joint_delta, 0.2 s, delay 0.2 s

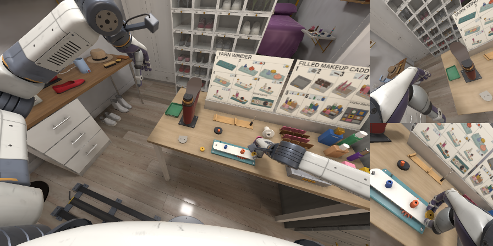R joints 35 75 -62 128 27 -63 75, 449 -319 51, 1 0 -100, 99 -17 1, 19, tips 16 29 124, 24 62 125, 6 64 125, -10 43 56, -22 42 51. L joints 96 45 -65 106 70 -97 54, 565 192 386, 0 0 -100, -100 0 0, 96, tips 15 12 123, 21 -106 124, 4 -106 125, -13 -107 122, -28 -104 102. Torso joints 681. Base. Camera 128 6 611, 67 5 -74, 7 -100 0

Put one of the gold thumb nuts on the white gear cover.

R500500498498502501496507t500497500i500504500m500504500r500499501l500500500 L500500500501500500500500 B500500500
